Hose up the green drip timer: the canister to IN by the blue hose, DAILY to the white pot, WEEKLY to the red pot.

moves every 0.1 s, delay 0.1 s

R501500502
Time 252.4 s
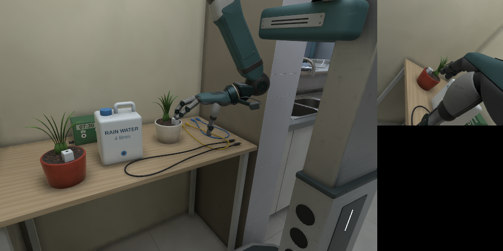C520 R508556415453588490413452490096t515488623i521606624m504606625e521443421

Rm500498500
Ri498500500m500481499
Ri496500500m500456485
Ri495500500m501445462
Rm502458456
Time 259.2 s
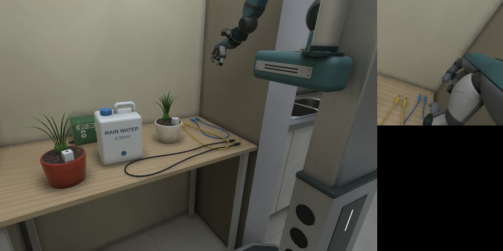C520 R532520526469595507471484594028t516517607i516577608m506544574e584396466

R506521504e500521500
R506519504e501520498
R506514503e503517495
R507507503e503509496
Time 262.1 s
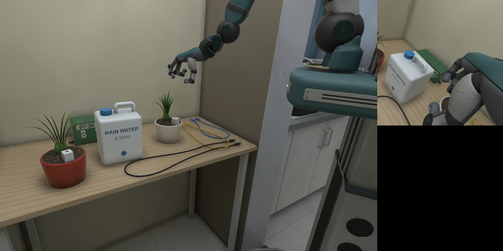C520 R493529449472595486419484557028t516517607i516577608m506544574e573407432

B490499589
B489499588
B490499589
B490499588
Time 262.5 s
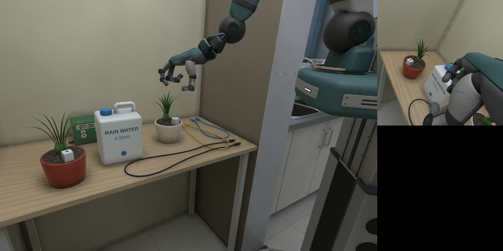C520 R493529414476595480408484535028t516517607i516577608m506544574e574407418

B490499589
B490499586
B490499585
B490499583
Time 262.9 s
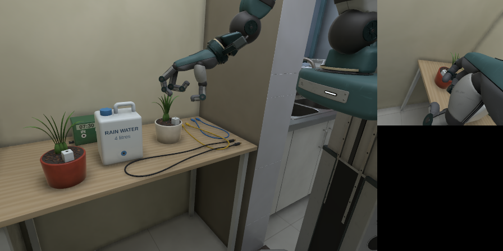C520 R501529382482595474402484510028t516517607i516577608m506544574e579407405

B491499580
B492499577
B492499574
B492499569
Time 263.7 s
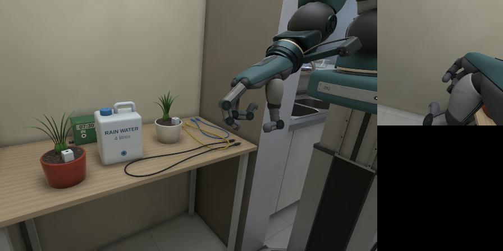C520 R532529334495595469407484468028t516517607i516577608m506544574e594407388

B495499546
B496500541
R501500501 B497500535
B496499531
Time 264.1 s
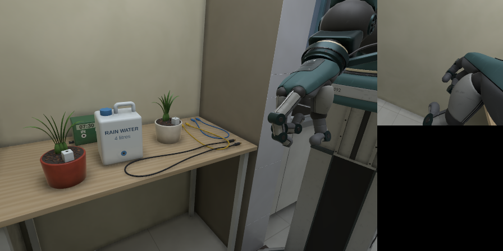C520 R546529322499595468412484456028t516517607i516577608m506544574e600407383

R501500501 B497499524
B498499516
R500501501 B500499508
hold
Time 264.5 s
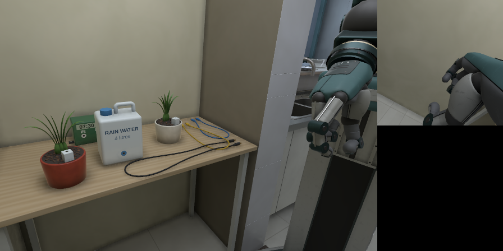C520 R554529317501595468415484449028t516517607i516577608m506544574e604407382

B505499495
B512499485
B521499474
R498501500 B529499466
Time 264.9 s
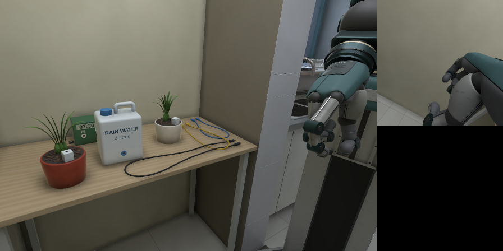C520 R551529317500595468414484451028t516517607i516577608m506544574e602407381

B536498458
R500500501500500500500 B542498449
B547497441
B552497434
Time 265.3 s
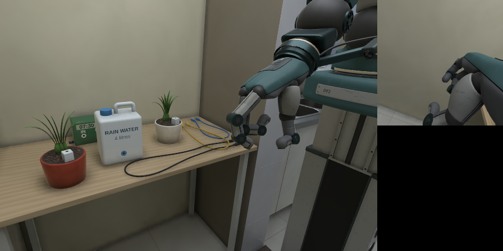C520 R527529321496595469409484463028t516517607i516577608m506544574e586407377

B557496428
R500501501 B560496424
B562496420
B562495420
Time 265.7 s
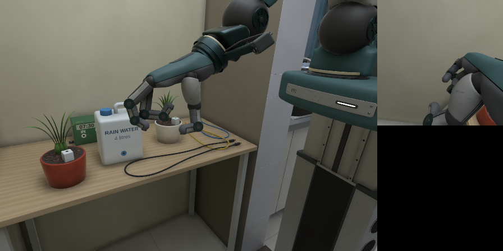C520 R490529333489595470403484483028t516517607i516577608m506544574e559407375

B562495419
B560496423
B557496427
B554496430
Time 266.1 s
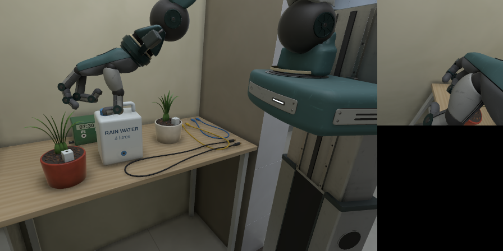C520 R452530356483595473401484507028t516517607i516577608m506544574e530407380

B548497437
B543497446
B537498453
R501499499 B530499463
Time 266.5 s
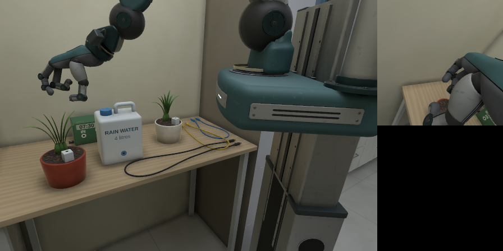C520 R427530380478595477405484526028t516517607i516577608m506544574e508407389

R501499498 B521499475
B513499484
R502499500 B505499493
hold
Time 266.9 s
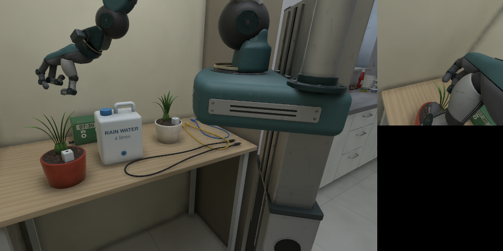C520 R417530391476595479407484534028t516517607i516577608m506544574e498407394

R501500499
R500500500
hold
hold
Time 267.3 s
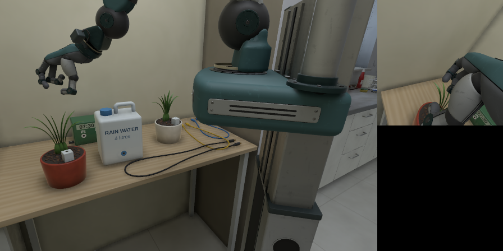C520 R417529391476595479407484534028t516517607i516577608m506544574e498407394

hold
hold
hold
R506501512499503498500
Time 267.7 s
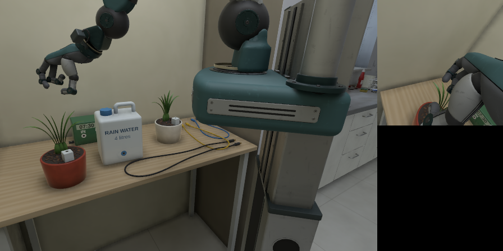C520 R417529392476595479407484534028t516517607i516577608m506544574e498407394

R513503524499507497500
R520504536498511496500
R524506544497514495500
R526507549497516494500
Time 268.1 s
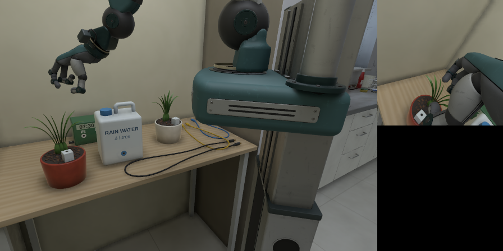C520 R421530400478595480410488543028t516517607i516577608m506544574e500406397

R528507551497516494500
R529506552497517494500
R531506552497517495500
R532506552497518496500
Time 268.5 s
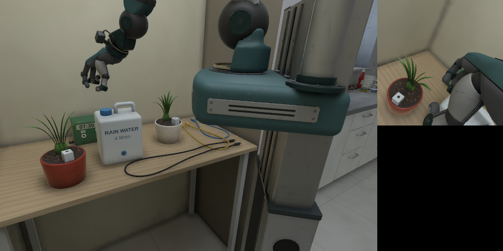C520 R431533420481596480422498562028t516517607i516577608m506544574e503405403

R532506551497518497500
R533506551497518498500
R535507550498519499500
R536507550498519499500
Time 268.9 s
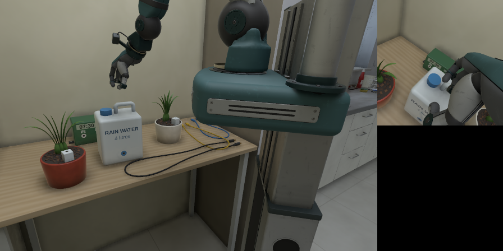C520 R443536440480596480441504580028t516517607i516577608m506544574e506406410

R537507549498518500500
R537507548499518500500
R538507548500518501500
R538507548500518501500
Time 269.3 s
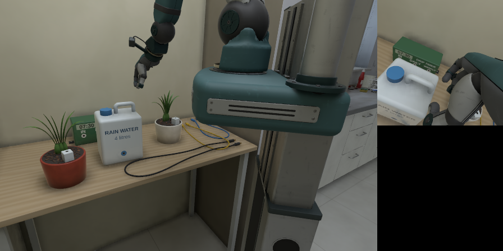C520 R456539460475595483464507593028t516517607i516577608m506544574e508407418

R539508547500518502500
R539509547501517502500
R539509547501516502500
R538509547501516502500
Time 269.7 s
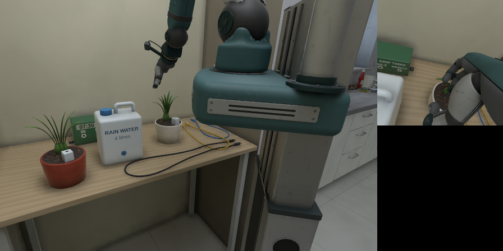C520 R469542480469594489488507599028t516517607i516577608m506544574e511410428

R538510546501515502500
R537511546502515502500
R536512546502514502500
R535513547503513502500
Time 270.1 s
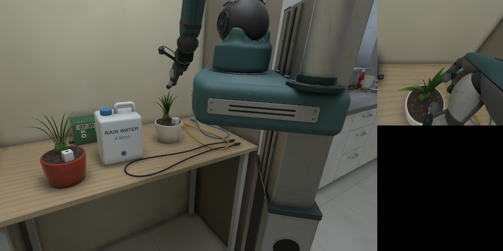C520 R482546499464593497510507599028t516517607i516577608m506544574e515415439

R534514547503512502500
R532517547503511502500
R529519547503510502500
R527521548503509502500
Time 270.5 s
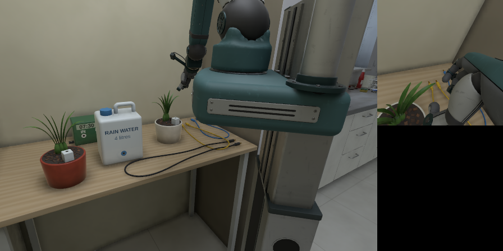C520 R494552519461592506526505596028t516517607i516577608m506544574e519424451

R525522548503508502500
R522525548503508502500
R520527547503507502500
R518529546503506502500
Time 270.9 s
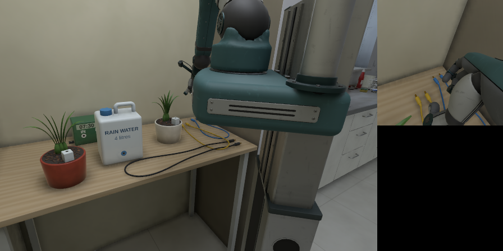C520 R502561539459590514538503593028t516517607i516577608m506544574e523437462

R518530545503506502500
R516533544503505502500
R514536543503504502500
R512540539503504501500
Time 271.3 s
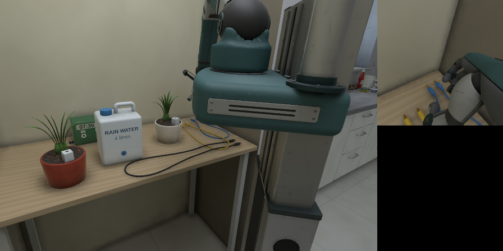C520 R508573558457588519545502589028t516517607i516577608m506544574e525455472

R511543534503503501500
R509543527502503501500
R507541519502502501500
R504534510
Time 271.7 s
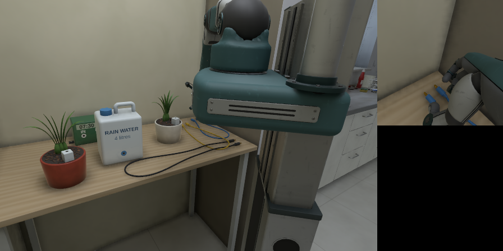C520 R511590573457587523549501587028t516517607i516577608m506544574e527479477

R502526503
R501514500
hold
hold
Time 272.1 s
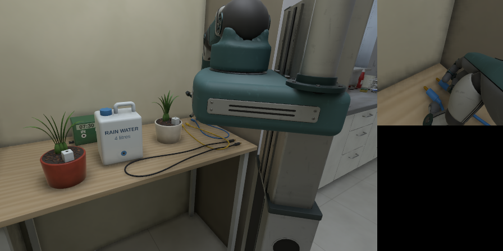C520 R512602576457587524549500587028t516517607i516577608m506544574e527492477

hold
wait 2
R499500498
R499500496
R499499495
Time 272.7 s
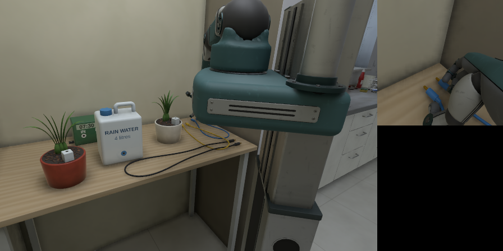C520 R512602575457587525549500587028t516517607i516577608m506544574e527492477

hold
hold
hold
R499507509t501505500i501495500
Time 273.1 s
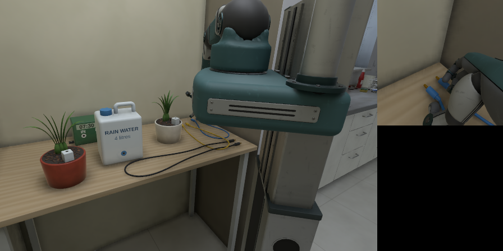C520 R512601574456587525549500587028t516517607i516577608m506544574e527491477

R498515517
R498521515i501495500
R499521509t500503500i500495500
R501518503i500495500
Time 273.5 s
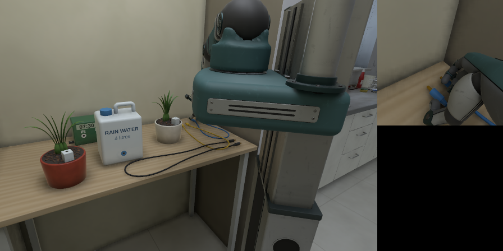C520 R511608579456587524549500587021t517521607i517572608m506544574e527502476

R501513500i501495500
R500511497t500503500i500496501
R499511497t500503500i500496501
Rt501504500i500496501
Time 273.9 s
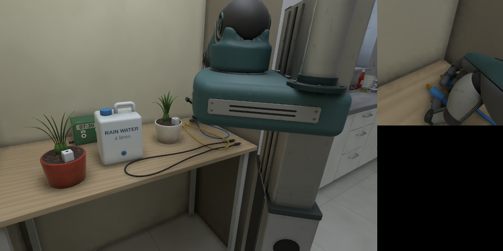C520 R512610581457586526549498587015t517524607i518566607m506544574e528510474

Rt501504500i500496501
Rt501504500i500496501
R496510496497501502500t500504500i499496501
R494511493500504506500t500504500i499496501
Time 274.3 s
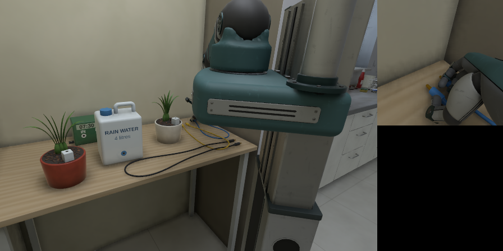C520 R512610581457586527549497587008t518529607i519560607m506544574e528510474

R492511491503507510500t500504500i499496501
R494510492502506508500t500501499i499502501
R495510494t501506496i501495496m500500498
Rt502513492i503488492m500500497
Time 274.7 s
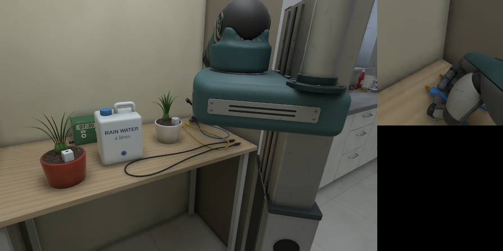C520 R511610580452581534554498584004t518532607i519558608m506544575e527508474

Rt502519489i503483489
Ri504483489m501500497
Rt501521487i504482489m501500497
Rm501500497
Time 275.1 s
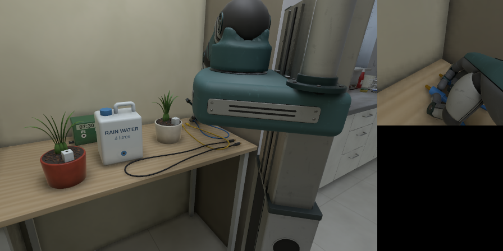C520 R511610580452581533554498584004t519532608i519556606m506545572e527508474

Rt501522485i503484492m501500497
Rt501516490i502489495m500500497
Rm500500497
R493511496i502488495m500500497
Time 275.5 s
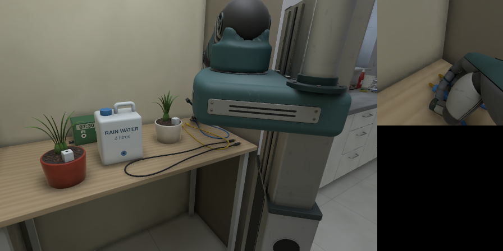C520 R511610579452581533555498584000t519539604i520550603m506545569e527508474

R487511496498499501500m500500497
R483511496498498501500t501516490i502487494m500500497
R481510497498498501500t502517489m500500497
R484511497i503487492
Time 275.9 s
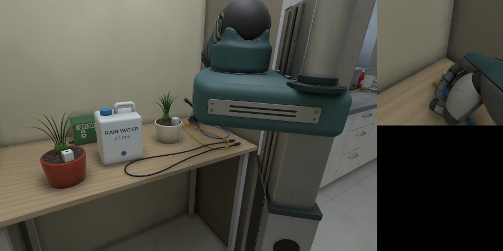C520 R507610579451581532554499584000t518539604i520549604m506545565e526508474

R489511497t502517490i503486492m500500498
R492511496498499500500t502517490i503486491
R494512496i503487491
Rt502514492i503490493m500501497
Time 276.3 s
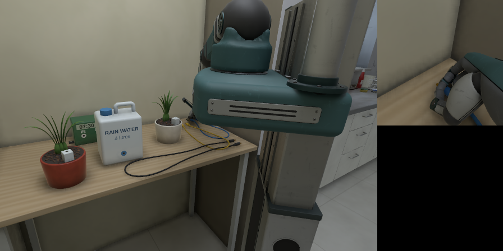C520 R505610578450581532552498585000t518540605i520548605m506545563e525508474

R500502501500500500500t501510495i502494496 B500500500
Rt500505497i501498499
R498502502t500500499i500502501m500501498
Rt500498500i500504502m500499501
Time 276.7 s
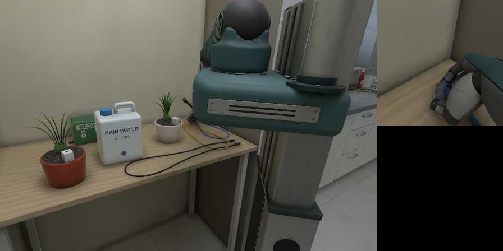C520 R505610579451581532552498585000t518539605i520549605m506546560e525507474

Rt500498500m500498504
Rm500499505
R499497500t500498501i500504502m500499505
R499493499t500492502i499511502m500499507
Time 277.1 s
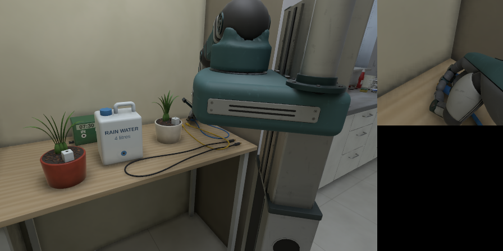C520 R505610579451581532552498585000t517537605i520552606m506545564e525507474

R501488498t499487501i497518501m500498508
R504487496t499487500i497516500m500499508
R506486494499501500500m500500505
R508489493t500497500i499503500
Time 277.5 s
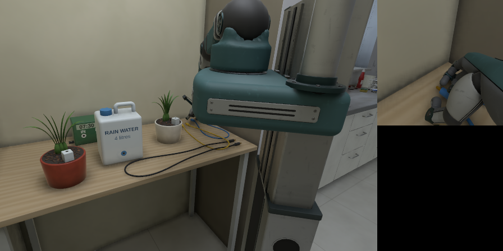C520 R506605578451581532553498585017t517524606i517570608m506543573e525501476

R508492492500501500500
R507495492500501500500t500501500
R504498494
Rt500501500i500499500
